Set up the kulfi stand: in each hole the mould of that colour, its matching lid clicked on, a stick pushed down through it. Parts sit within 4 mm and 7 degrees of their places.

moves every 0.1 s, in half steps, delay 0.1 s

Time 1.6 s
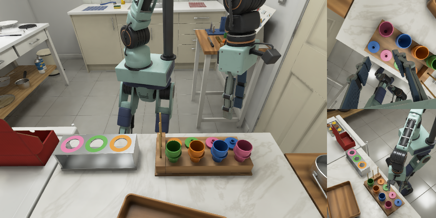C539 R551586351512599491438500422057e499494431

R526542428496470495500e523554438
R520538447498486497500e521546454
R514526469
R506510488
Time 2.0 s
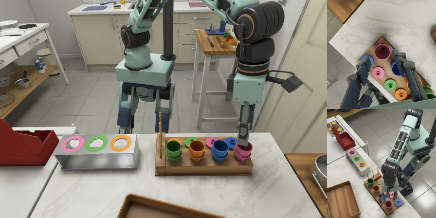C539 R555594339515599492450500413057e503503421

hold
hold
R501504502
R504524499
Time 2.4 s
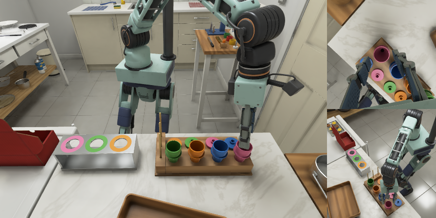C539 R555595339515598491450500414057e503505420

R506544498
R504552499
R502542499
R500524500
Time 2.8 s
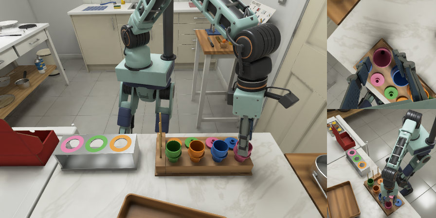C539 R556605338515598491450500414057e505507418

hold
hold
hold
R500500500500500500485
hold
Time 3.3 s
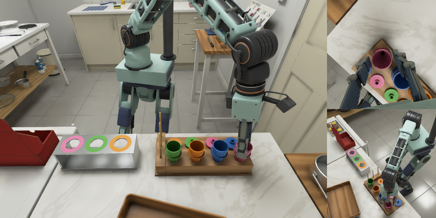C539 R556606338515598491450500414057e505508417

hold
hold
R500484500
R500458500
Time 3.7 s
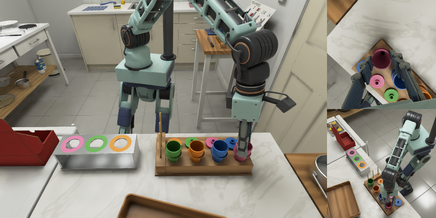C539 R556606338515598491450500414044e505507418

R496426501
R487404500
R470398497
R451404495
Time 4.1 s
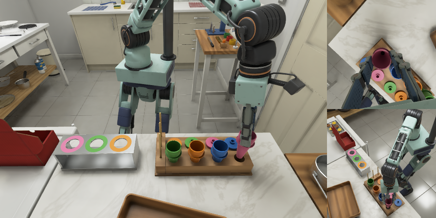C539 R555588338515598491450500414044e501502421

R431422492
R412442489
R399464489
R392480489e461476512
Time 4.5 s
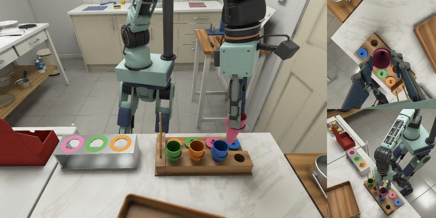C539 R541574337515598491450500414044e494497423

R392492489
R392500489
R388504491
R388504494
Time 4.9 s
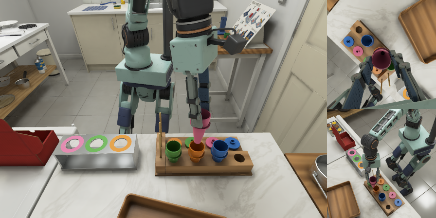C539 R514571334516598491450500414044e482491426

R389504499
R390504503
R390506507501502502500
R390504510
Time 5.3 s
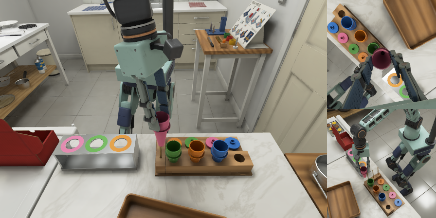C539 R489572334516598491450500414044e473489427

R388504514
R390504517
R391504522
R394506525e476496508
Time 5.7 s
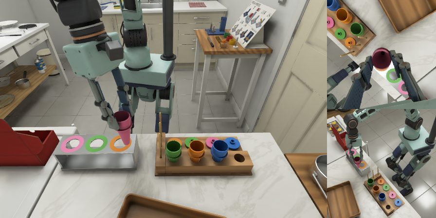C539 R468573336516598491449500414044e467487429

R393506528
R393506528
R393512528500500503500
R393518528
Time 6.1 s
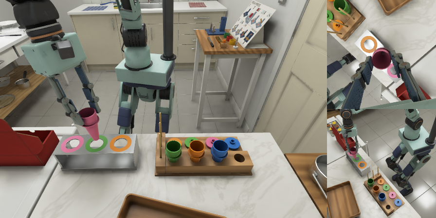C539 R441574343516598491449500414044e459487430

R410524523501500502500
R434532515
R462530509
hold
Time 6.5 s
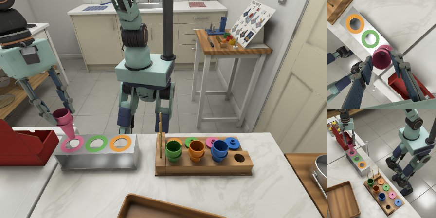C539 R425580347515598491449500414044e454488429

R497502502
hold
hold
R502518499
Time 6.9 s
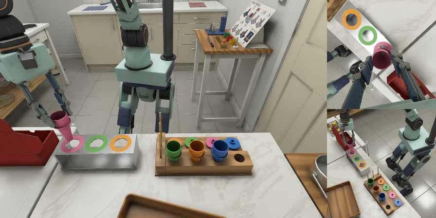C539 R423581347515598491449500414044e453488428

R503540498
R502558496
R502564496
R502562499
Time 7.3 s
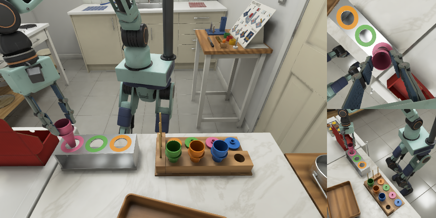C539 R423593347515599491449500414043e452491425

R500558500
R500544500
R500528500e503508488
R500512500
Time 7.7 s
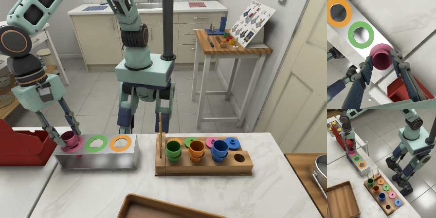C539 R423602347515598491449500414043e451493422

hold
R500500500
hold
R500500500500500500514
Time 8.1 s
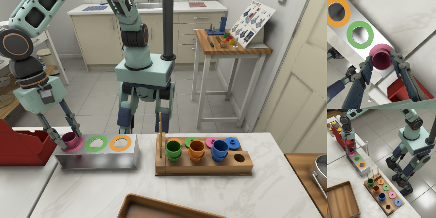C539 R423603347515598491449500414043e452493421

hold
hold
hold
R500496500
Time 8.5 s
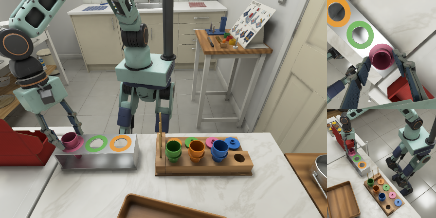C539 R423603347515598491449500414057e452493421

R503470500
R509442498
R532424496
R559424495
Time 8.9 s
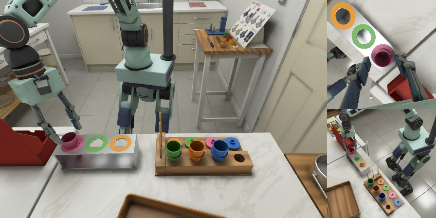C539 R426592347515598491449500414057e454490425

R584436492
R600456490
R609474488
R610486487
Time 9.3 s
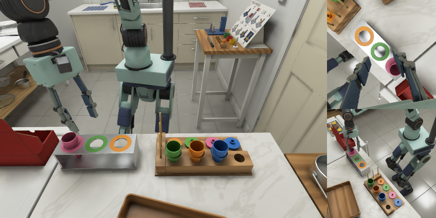C539 R447582345514599491449500414057e461486431

R613494487
R613498487
R612500489e537502500
R610504487e539504496
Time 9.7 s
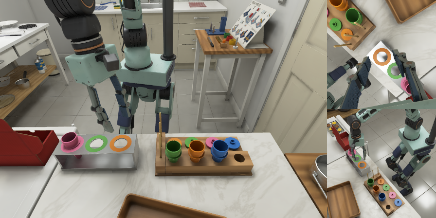C539 R472581342514599492449500414057e469486432

R612510486e536506491
R609520488499500498500e535510486
R603538490
R588552491
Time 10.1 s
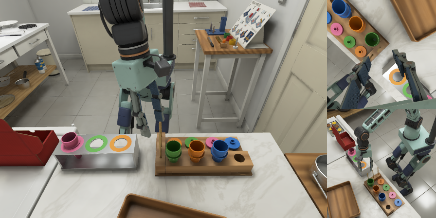C539 R493584340514599491449500414057e475487430

R560560493
R529556496
R509534498
hold
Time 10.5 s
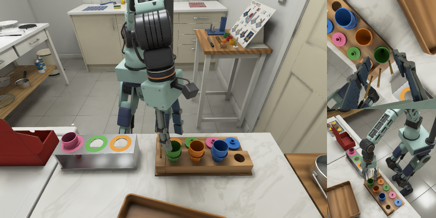C539 R504597339514599491449500414057e481492425

R498500501
hold
R500504500
R500518500
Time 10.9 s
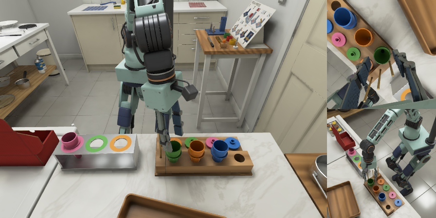C539 R504597339515598491449500414057e481491425

R500536500
R500540497
R502534499
R500520500
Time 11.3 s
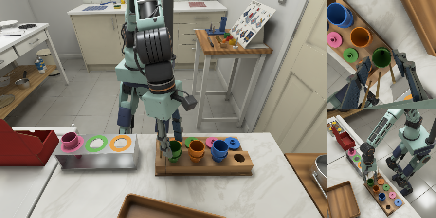C539 R504605338515599491449500414057e481494422

hold
hold
hold
R500500500500500500485
hold
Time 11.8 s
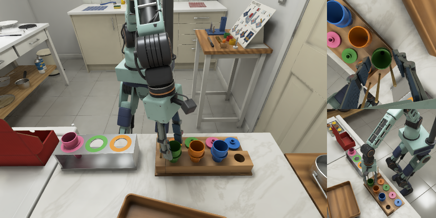C539 R504606339515598491449500414056e481494421

hold
hold
hold
hold
R500486500
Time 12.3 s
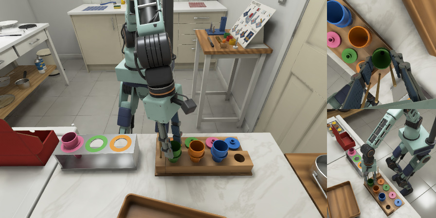C539 R504606339515599491449500414044e481494421

R500460500
R500430500
R498410501
R498398501
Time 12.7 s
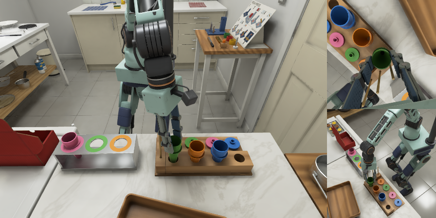C539 R504597339515598491449500414044e480492424

R501394502e498484527
R494396502e497488522
R484400502e489488518
R456424505e480488517
